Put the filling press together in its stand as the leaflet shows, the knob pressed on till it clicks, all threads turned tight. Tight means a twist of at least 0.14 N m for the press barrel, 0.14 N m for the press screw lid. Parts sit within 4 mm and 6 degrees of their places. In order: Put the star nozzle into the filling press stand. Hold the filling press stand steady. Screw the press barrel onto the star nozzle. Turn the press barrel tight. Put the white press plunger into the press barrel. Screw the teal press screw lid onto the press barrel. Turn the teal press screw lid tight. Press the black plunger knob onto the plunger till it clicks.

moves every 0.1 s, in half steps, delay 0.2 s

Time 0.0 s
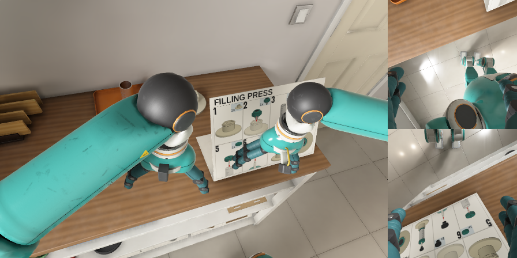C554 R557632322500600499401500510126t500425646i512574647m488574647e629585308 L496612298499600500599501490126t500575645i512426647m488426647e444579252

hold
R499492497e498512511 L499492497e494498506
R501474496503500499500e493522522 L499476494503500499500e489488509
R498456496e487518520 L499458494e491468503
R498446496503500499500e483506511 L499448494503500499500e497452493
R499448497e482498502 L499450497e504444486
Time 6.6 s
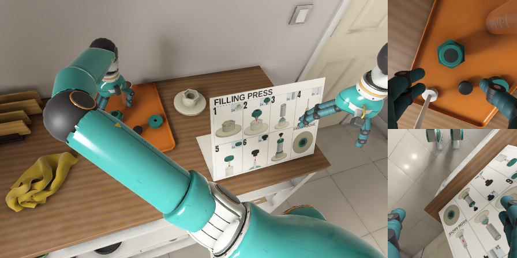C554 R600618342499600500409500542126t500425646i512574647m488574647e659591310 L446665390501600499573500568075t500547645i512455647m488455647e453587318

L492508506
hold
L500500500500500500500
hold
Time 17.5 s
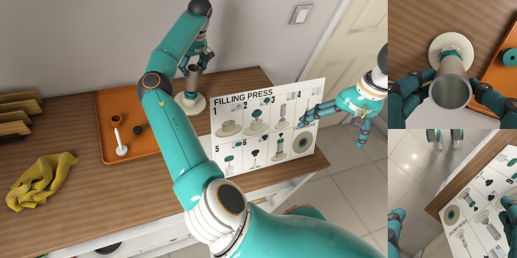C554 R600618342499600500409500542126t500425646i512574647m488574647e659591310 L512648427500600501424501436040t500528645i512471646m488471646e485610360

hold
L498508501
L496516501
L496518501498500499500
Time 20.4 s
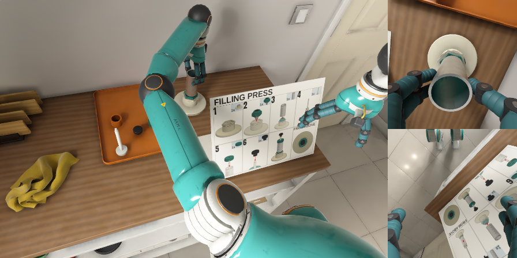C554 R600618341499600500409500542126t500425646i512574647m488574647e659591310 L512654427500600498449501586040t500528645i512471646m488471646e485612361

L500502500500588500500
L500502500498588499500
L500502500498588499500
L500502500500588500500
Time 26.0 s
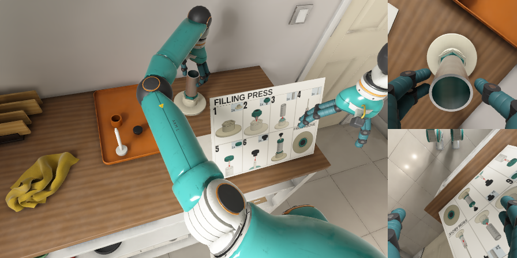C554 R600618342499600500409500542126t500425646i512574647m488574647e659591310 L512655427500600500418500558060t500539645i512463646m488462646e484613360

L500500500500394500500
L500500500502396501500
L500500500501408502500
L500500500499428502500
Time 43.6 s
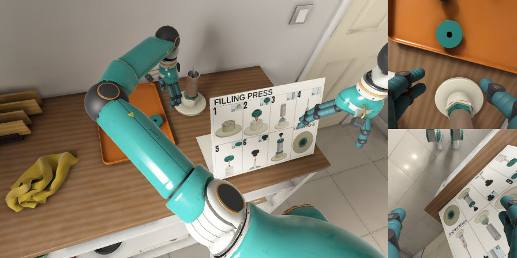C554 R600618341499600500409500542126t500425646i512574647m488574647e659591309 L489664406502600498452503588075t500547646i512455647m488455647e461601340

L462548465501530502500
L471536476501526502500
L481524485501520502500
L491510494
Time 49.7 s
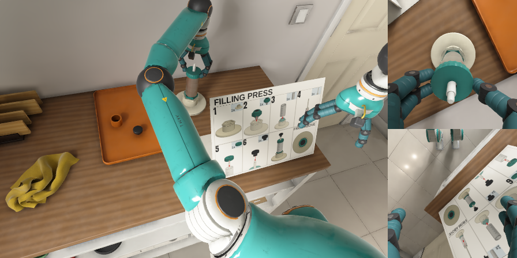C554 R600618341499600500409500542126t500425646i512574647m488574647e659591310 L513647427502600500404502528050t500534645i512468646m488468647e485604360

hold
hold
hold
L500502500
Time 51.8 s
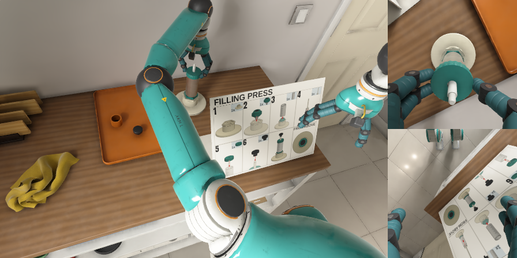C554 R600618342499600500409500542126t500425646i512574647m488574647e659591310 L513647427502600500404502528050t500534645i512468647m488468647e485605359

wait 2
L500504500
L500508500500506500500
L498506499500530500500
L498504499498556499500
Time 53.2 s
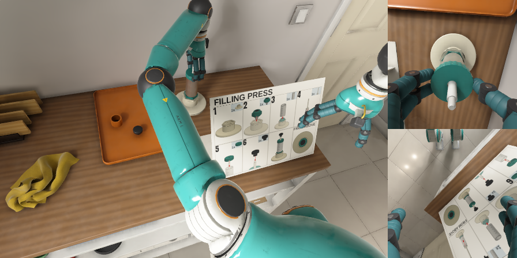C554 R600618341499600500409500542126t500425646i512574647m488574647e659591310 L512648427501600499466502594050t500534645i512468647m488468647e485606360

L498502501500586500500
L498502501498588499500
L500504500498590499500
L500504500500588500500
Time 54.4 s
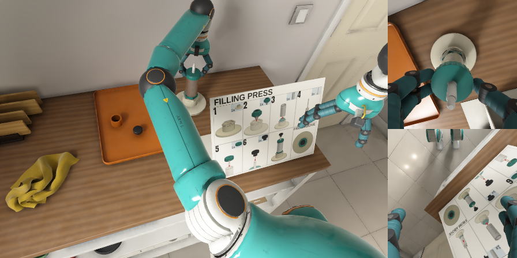C554 R600618341499600500409500542126t500425646i512574647m488574647e659591310 L513648427499600500599501486050t500534645i512468647m488468647e486606360

L499502502499590502500
L499502502500588500500
L499504502500588500500
L499504502500588500500
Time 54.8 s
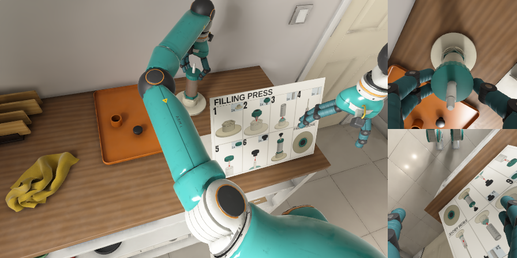C554 R600618341499600500409500542126t500425646i512574647m488574647e659591310 L513648427498600500570501429050t500534645i512468647m488468647e486606360

L499502502500586500500
L501502502500580500500
L502504501501570498500
L502504501501544498500
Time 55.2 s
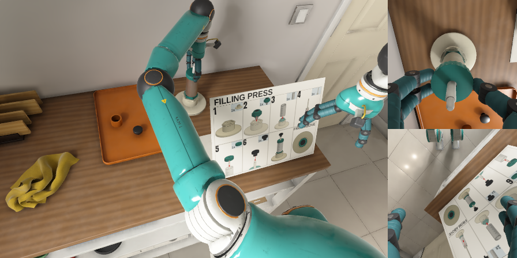C554 R600618341499600500409500542126t500425646i512574647m488574647e659591310 L513649427499600501512501401050t500534645i512468647m488468647e485607360

hold
L501502502
hold
Lt500485497i500512497m500513497
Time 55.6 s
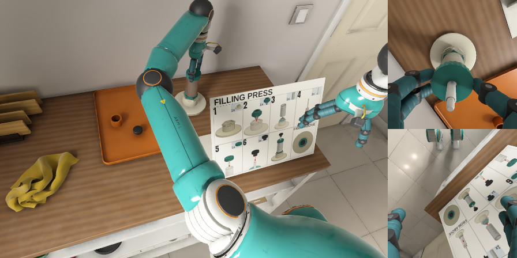C554 R600618341499600500409500542126t500425646i512574647m488574647e659591310 L513649427500600501479501402050t500534645i512468647m488468647e484607360

L501502502502502501500t500495499i500504499m500504499
Lt500501500i500499500m500499500
L499502502500502500500t500502500i500498500m500498500
Lt500502500i500496500m500496500
Lt500503500i500495500m500495500
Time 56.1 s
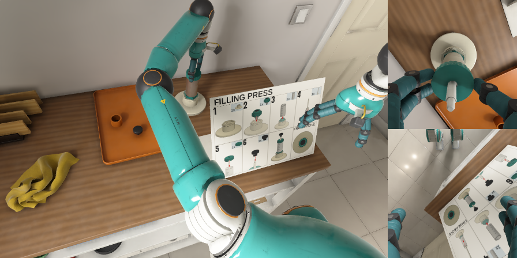C554 R600618341499600500409500542126t500425646i512574647m488574647e659591310 L513649427500600502477502403051t500536645i512468647m488468647e484607360

L500502500500496500500t500508500i500491500m500491500
L500502500500472500500t500508500i500493500m500493500
L500500500500444500500
L500500500502420501500t500501500
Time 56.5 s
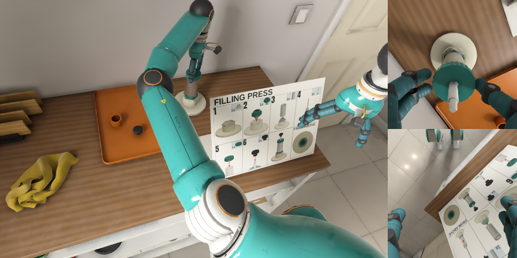C554 R600618342499600500409500542126t500425646i512574647m488574647e659591310 L513649427500600501478501402061t500540645i512462647m488462647e485607360

L500500500502402501500t500499500
L500500500500396500500t500498500
L500500500500396500500
L500500500500396500500
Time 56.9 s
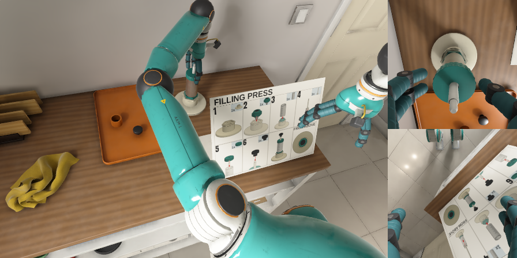C554 R600618342499600500409500542126t500425646i512574647m488574647e659591310 L513649427499600502533502406070t500545645i512458647m488458647e485607360

L501500498500396500500
L501500498500394500500
L500500500499394502500
L499502502499396502500
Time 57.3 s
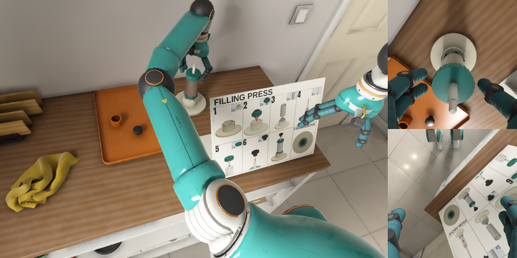C554 R600618342499600500409500542126t500425646i512574647m488574647e659591310 L513649427499600500585501447069t500544645i512458647m488458647e485607360

L500502500502396501500
L500500500502394501500
L500500500502394501500
L500500500500396500500
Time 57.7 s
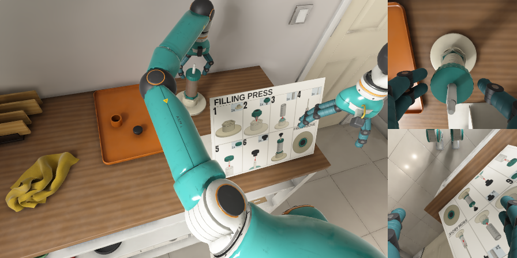C554 R600618342499600500409500542126t500425646i512574647m488574647e659591310 L513649427499600499595501532069t500544645i512458647m488458647e486607361

L500500500500396500500
L500500500502396501500
L500502500501396502500e499492498
L498502499500396500500
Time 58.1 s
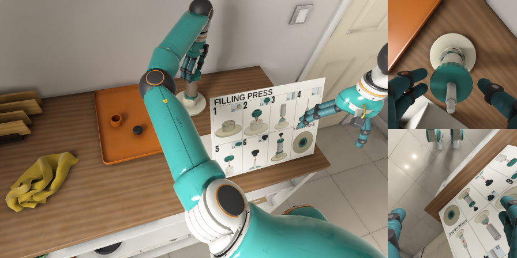C554 R600618342499600500409500542126t500425646i512574647m488574647e659591310 L513649427500600499544501590069t500544645i512458647m488458647e486608361

L498498499500396500500
L498502499500396500500
L500500500501396502500
L500500500501394502500
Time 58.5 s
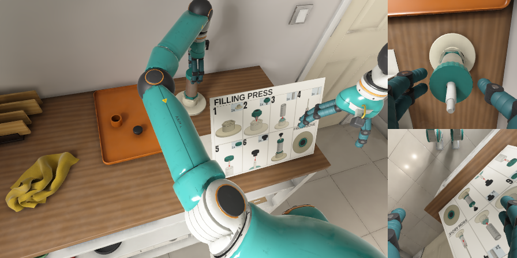C554 R600618341499600500409500542126t500425646i512574647m488574647e659591309 L512649427501600500478501598069t500544645i512458647m488458647e485607360

L500500500500394500500
L500500500500396500500
L500500500500396500500
L501500498502396501500
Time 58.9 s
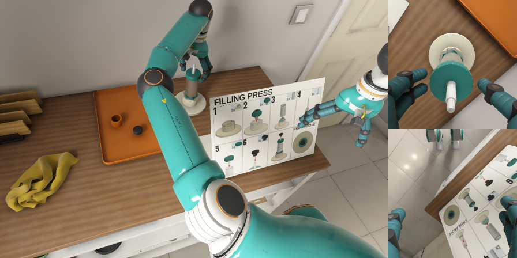C554 R600618342499600500409500542126t500425646i512574647m488574647e659591309 L512649427500600500416500554069t500544645i512458647m488458647e485607360

L501500498501398502500
L500500500499410502500
L500502500500428500500
L500502500500460500500
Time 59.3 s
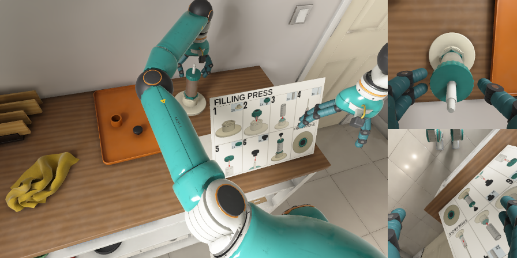C554 R600618341499600500409500542126t500425646i512574647m488574647e659591309 L512649427500600501404500470069t500544645i512458647m488458647e484607360

L500500500500486500500
hold
hold
Lt500496500i500504500m500504500
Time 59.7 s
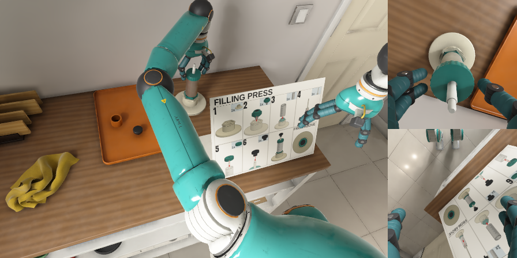C554 R600618342499600500409500542126t500425646i512574647m488574647e659591309 L512649427500600500420500440069t500544645i512458647m488458647e485607360

L500500500500502500500t500488500i500512500m500512500
L500500500500504500500t500488500i500512500m500512500
L500500500500504500500t500488500i500512500m500512500
Lt500496499i500503499m500502499
L500502500t500484496i500511498m500509498
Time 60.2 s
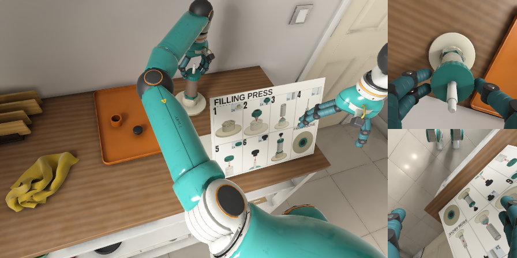C554 R600618342499600500409500542126t500425646i512574647m488574647e659591309 L512649427500600500419500441053t500536646i512466647m488466647e485607360

L500506500500504500500t500473491i500519495m500518495
L500506500500528500500t500472490i500521494m500520494
L499508502500554500500t500470490i500525493m500523494
L501506502498574499500
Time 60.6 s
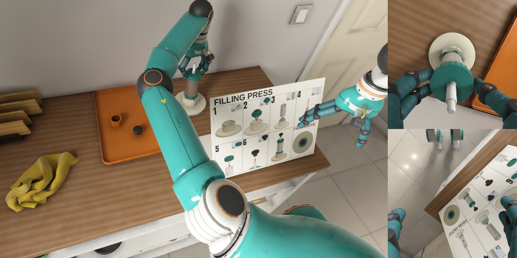C554 R600618341499600500409500542126t500425646i512574647m488574647e659591309 L512650427500600501418500443050t500534645i512467646m488467646e485607360

L502506501498586499500
L502506501500590500500
L502506501500590500500
L502506501498590499500
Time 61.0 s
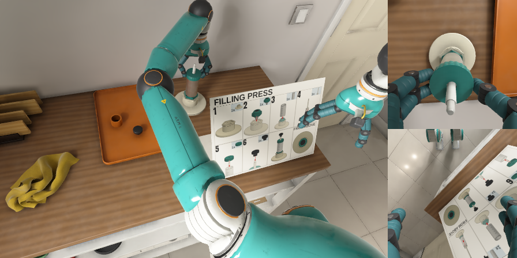C554 R600618341499600500409500542126t500425646i512574647m488574647e659591309 L512650427500600500401501489048t500533645i512467646m488468646e485607360

L502504501498590499500
L502504501500590500500
L502506501500592500500
L502504499500592500500
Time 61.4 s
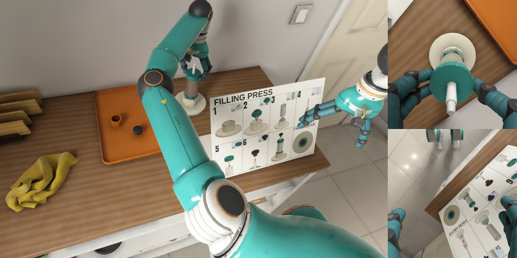C554 R600618341499600500409500542126t500425646i512574647m488574647e659591309 L513650427501600500415501552048t500533645i512467646m488468646e485607360

L502504499500590500500
L501506498498590499500
L501506498498592499500
L501504498500590500500
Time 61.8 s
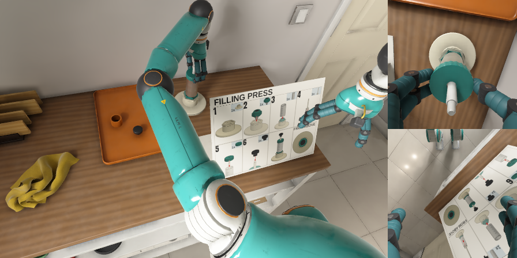C554 R600618341499600500409500542126t500425646i512574647m488574647e659591309 L513650427501600500465500594048t500533645i512467646m488468646e485608360

L501504498500590500500
L501506498498590499500
L501506498498590499500
L499506498498592499500
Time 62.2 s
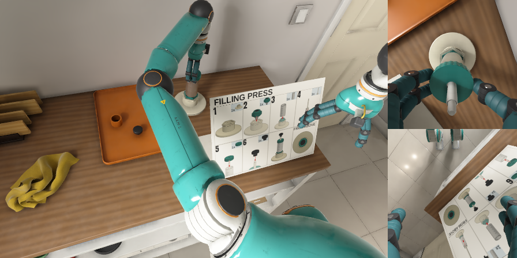C554 R600618341499600500409500542126t500425646i512574647m488574647e659591309 L513650427501600500523499597048t500533645i512467646m488468646e485608360

L498506499500592500500
L498506499500590500500
L499506498498590499500
L499506498498590499500
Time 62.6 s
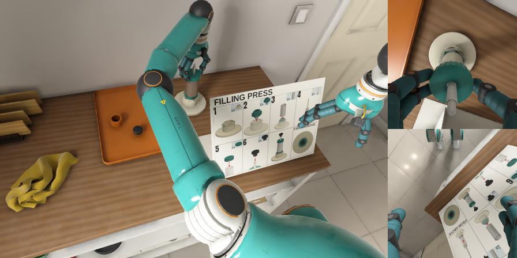C554 R600618341499600500409500542126t500425646i512574647m488574647e659591309 L513650427501600500578500562048t500533645i512467646m488468646e485608360

L498506499500590500500
L498506499500590500500
L498506499498580499500
L498506499498570499500
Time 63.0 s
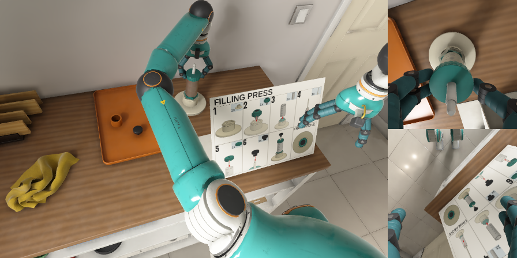C554 R600618341499600500409500542126t500425646i512574647m488574647e659591309 L513650426500600500600500492048t500533645i512467646m488468646e484608360

L498506499500556500500
L498506499500546500500
L498506501498540499500
L498506501498538499500
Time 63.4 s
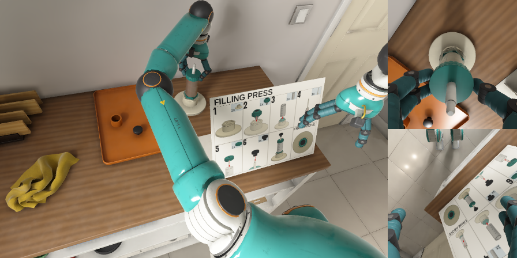C554 R600618341499600500409500542126t500425646i512574647m488574647e659591309 L513650426500600500585500447048t500533645i512467646m488468646e484608360

L500506500498538499500
L500506500500536500500
L499506502500528500500
L500500500500494500500
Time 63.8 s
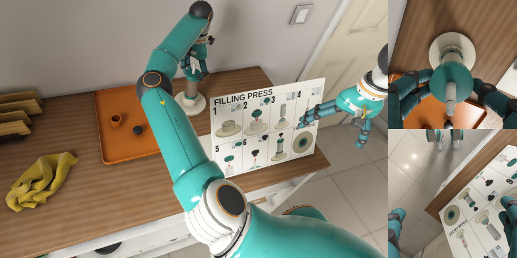C554 R600618341499600500409500542126t500425646i512574647m488574647e659591309 L512650426500600500564500423048t500533645i512467646m488468646e484608360

hold
hold
hold
hold
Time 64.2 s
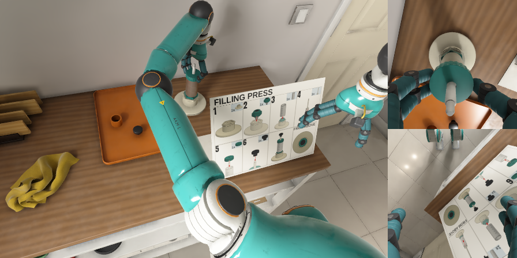C554 R600618342499600500409500542126t500425646i512574647m488574647e659591309 L513650426500600501561501421048t500533645i512467646m488468646e484608360

L500502500498502499500t500478494i500519496m500517496
L500502500498504499500t500492499i500507499m500506499
L500502500500504500500t500501500i500499500m500499500
Lt500502500i500498500m500498500
Lt500503500i500497500m500497500
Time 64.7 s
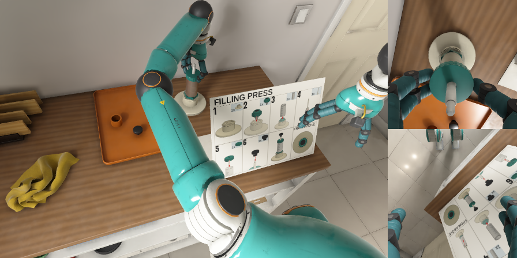C554 R600618341499600500409500542126t500425646i512574647m488574647e659591309 L512650426500600500560500420049t500533645i512467646m488468646e484608360

L499500502t500503500i500496500m500496500
L499486502t500513500i500487500m500487500
L500470500t500514500i500487500m500486500
L501452498t500511500i500490500m500489500
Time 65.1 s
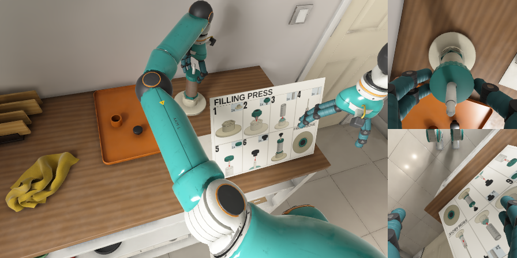C554 R600618342499600500409500542126t500425646i512574647m488574647e659591309 L512650426500600500559500419056t500537645i512464646m488465646e484608360

L501440498m500495500
L497444497
L490460491
L474488479
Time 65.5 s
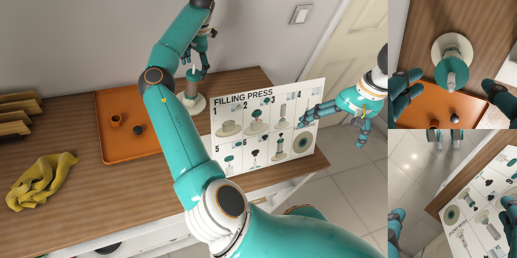C554 R600618341500600500409500542126t500425646i512574647m488574647e659591309 L512641426500600500559500419081t500550645i512452646m488452646e486604360

L459510467
L444532452498498499500
L436544444
L431552441
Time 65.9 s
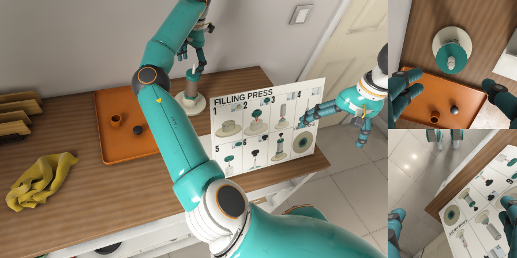C554 R600618342499600500409500542126t500425646i512574647m488574647e659591309 L507637422500600501559501419081t500550645i512451646m488452646e481603357

L431556441
L431558439
L431560439
L433560441
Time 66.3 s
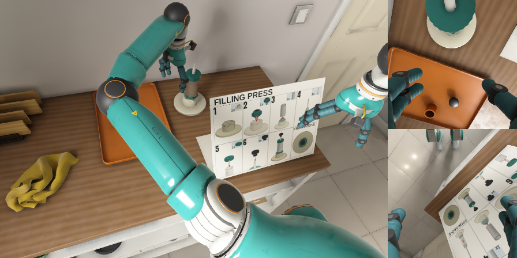C554 R600618342499600500409500542126t500425646i512574647m488574647e659591309 L493648409500600500560500420081t500550645i512451646m488452646e463602343

L433562441
L434562444
L434562444
L443554450
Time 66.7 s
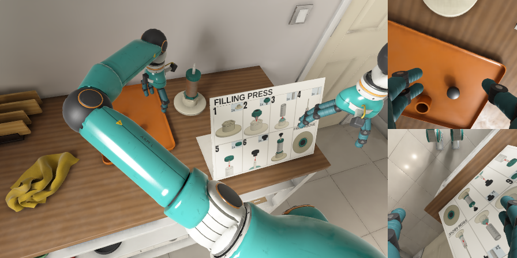C554 R600618341499600500409500542126t500425646i512574647m488574647e659591309 L479661397500600500560500420081t500550645i512451646m488452646e454595327

L453546459
L468534471
L478524480e495498488
hold
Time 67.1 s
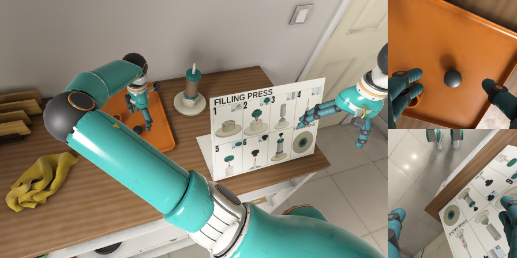C554 R600618341499600500409500542126t500425646i512574647m488574647e659591309 L466673386500600500560499420081t500550645i512451646m488452646e453588318

L498502499
L500502500
hold
L500502500t500494500i500505500m500505500
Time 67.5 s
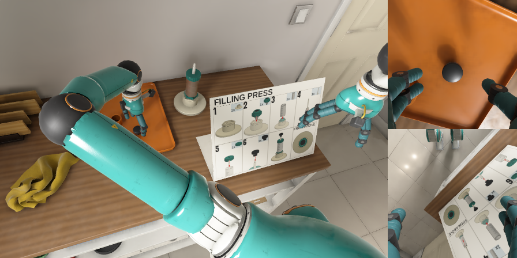C554 R600618341499600500409500542126t500425646i512574647m488574647e659590309 L464676383500600500560499420081t500550645i512451646m488452646e452588317

L502512501t500486500i500512500m500513500
L506522502i500512500
L506528502502498501500t500490500i500512500m500512500
L502526501t500489500i500512500m500512500
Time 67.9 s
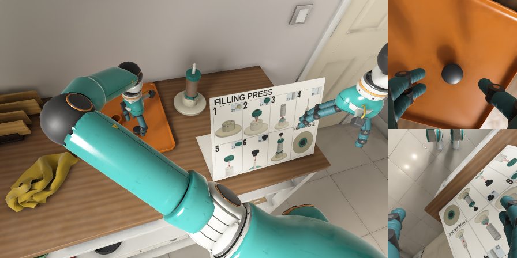C554 R600618341499600500409500542126t500425646i512574647m488574647e659590309 L464678383500600499560499420067t500542645i512458646m488458646e452588317

L500522500t500489500i500512500m500512500
L500514500t500489500i500512500m500512500
L500508500t500488500i500512500m500512500
Lt500495500i500505500m500504500
